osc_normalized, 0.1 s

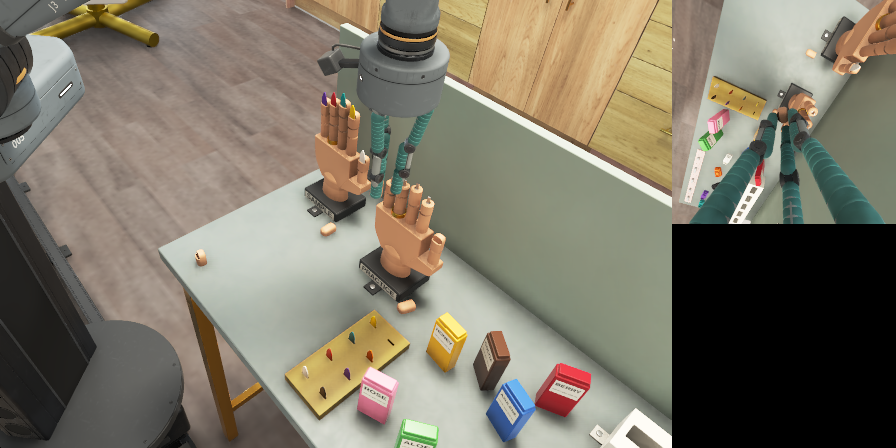R 651 12 226, -1 0 -100, -44 90 1, 19. Base. Camera 625 -529 682, -5 70 -71, 99 11 4

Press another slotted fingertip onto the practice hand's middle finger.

[0.057, 0.011, 0.041, -0.002, -0.009, -0.171, 0.87, 0.000, 0.000, 0.000]
